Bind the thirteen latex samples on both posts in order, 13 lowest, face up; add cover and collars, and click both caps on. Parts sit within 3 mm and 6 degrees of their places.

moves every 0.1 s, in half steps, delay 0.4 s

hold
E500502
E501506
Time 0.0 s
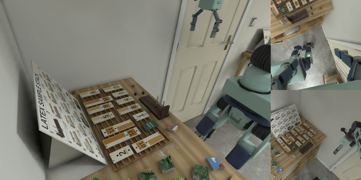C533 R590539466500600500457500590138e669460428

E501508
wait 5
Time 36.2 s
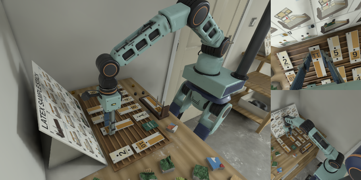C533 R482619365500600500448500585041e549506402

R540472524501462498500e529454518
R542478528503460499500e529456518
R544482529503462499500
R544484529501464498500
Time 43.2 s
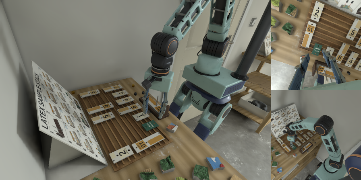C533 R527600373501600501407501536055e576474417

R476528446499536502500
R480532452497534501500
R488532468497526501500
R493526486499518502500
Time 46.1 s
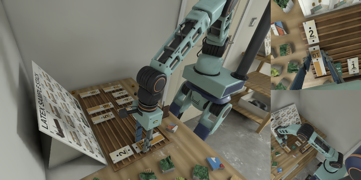C533 R517618348500600500444500583041e568496395

R514476541501462498500
R515480544501462498500
R515482544500462500500
R514484546500462500500
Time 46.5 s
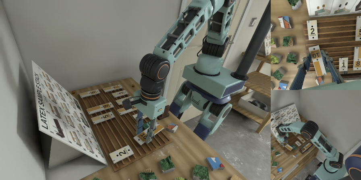C533 R518611351499600500431500573041e570489400

R514484546503464499500
R513482543503464499500
R516482542501464498500
R514482546500464500500
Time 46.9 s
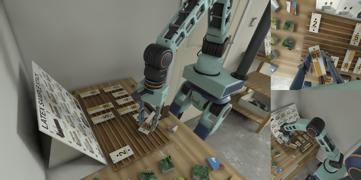C533 R521605362500600499412500547041e571481409

R514482546500462500500
R513484543502464501500
R513484543503464499500
R514484546501462498500
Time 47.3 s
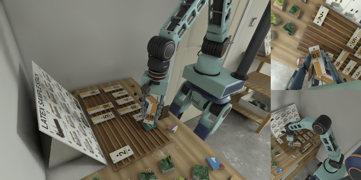C533 R525602372500600500402500521041e573476417

R516482547501462498500
R516484547500464500500
R515486544500464500500
R515488544502464501500
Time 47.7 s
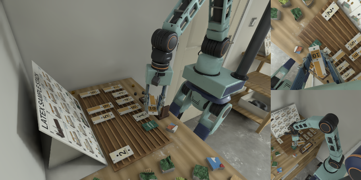C533 R527598381500600500400500493041e576470425

R515488544503464499500
R511490538501470498500
R507494527500478500500
R506496516500488500500
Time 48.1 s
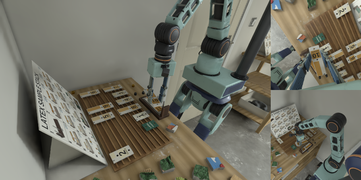C533 R531595391500600499406499465041e580466434

R502498505
hold
hold
hold
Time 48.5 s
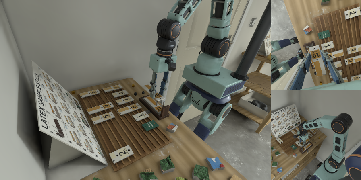C533 R533593399500600499415500447041e584464439

R519506511500498500500
R534514522
R530516520
R520516513
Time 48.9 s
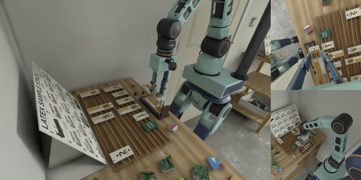C533 R533593399500600499415500447041e584464440

R509518504
R502518501
R500520500
R500522500
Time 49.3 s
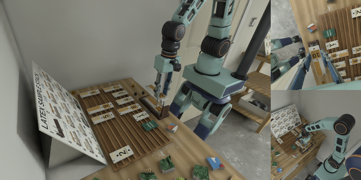C533 R539595403500600499416500446041e587463441

R500528500
R500538500
R498542499
R500542500
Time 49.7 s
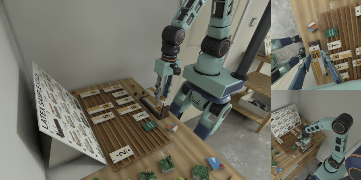C533 R539600403500600500416500446041e585463440

R500540500
R500538500
R500528500
R500516500
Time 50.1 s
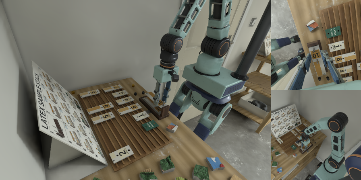C533 R539608403501600500416500446041e579466436

R500506500
R500502500
hold
hold
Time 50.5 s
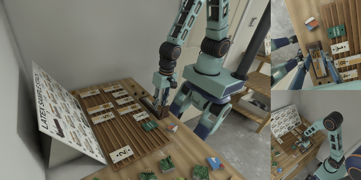C533 R539615403500600499416500446041e574469433

R500502500500500500514
hold
hold
hold
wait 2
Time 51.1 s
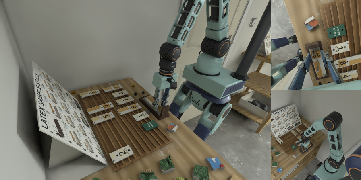C533 R539615403500600500416500446041e573469432

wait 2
R500478500500506500500e521490503
R500456500500514500500
R500440500500522500500
R499434502500530500500
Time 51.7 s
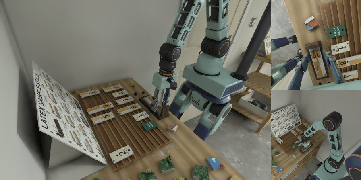C533 R539615403500600500416500446055e573469432

R494434499500536500500
R483440499501536498500
R459460499501536498500
R438482501501536498500
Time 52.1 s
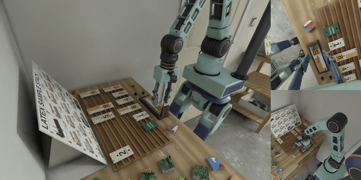C533 R539605403500600500410500457055e580466435

R430500504500536500500
R429508501500536500500
R429512501500536500500
R429516501502536501500
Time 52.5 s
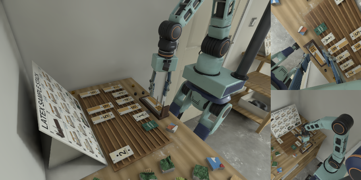C533 R533595403500600500401500483055e586463439

R431518502501536503500
R432516500499536502500
R431516502499534502500
R431518502499534502500
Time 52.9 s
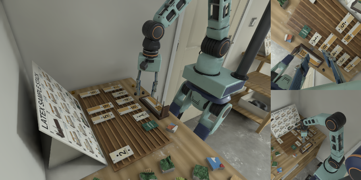C533 R518596403501600500401501510055e577467434

R432518500499536502500
R432516500499536502500
R431516502500536500500
R431518502499536502500
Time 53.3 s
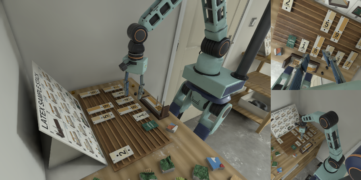C533 R503600403501600500407501536055e567473429

R432518500499534502500
R434518501499534502500
R440524502499532502500
R453530501499528502500
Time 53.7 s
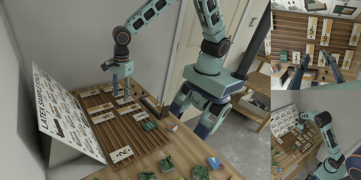C533 R488604403501600500420501561055e557481425

R470528499501522503500
R486524498501516503500
R496514498499508502500
hold
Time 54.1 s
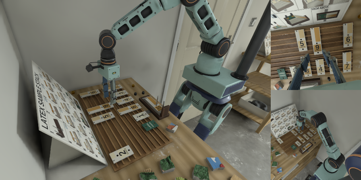C533 R476608403501600500436501577055e547491422

R499500502500500500500
R500500500
hold
R500502500
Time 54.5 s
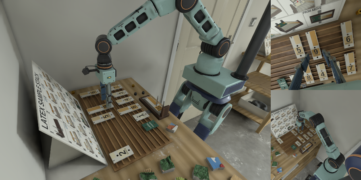C533 R471613403500600500446500584055e544496420

R500514500
R499526502
R501528503
R500518500
R500510500
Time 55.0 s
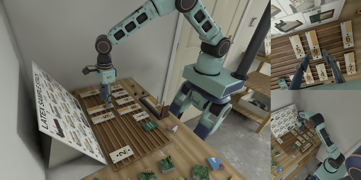C533 R471613403500600500446500584055e544497420

hold
R500502500
R500502500500500500477
hold
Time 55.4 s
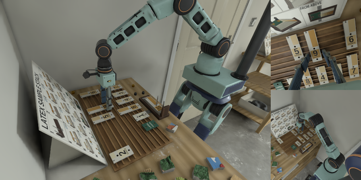C533 R471618403500600500446500584055e542499420

R500500500
hold
hold
hold
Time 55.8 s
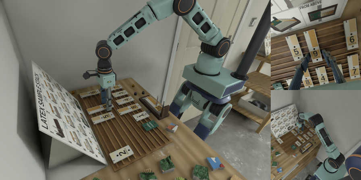C533 R471619403500600500446500584053e542499420

hold
hold
R504480500500506500500
R513460499500514500500
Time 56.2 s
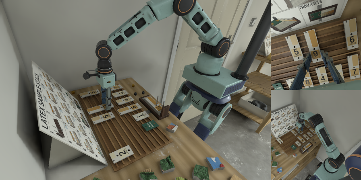C533 R471619403500600500446500584041e542499420

R529452500500524500500e537464490
R542458499500534500500
R551468499500538500500
R556476501501538498500
R556482501501538498500
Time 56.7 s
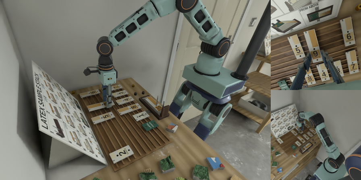C533 R472615403500600500450500587041e544496420

R559482500501538498500
R557480499500538500500
R557480499500538500500
R558482502501538498500
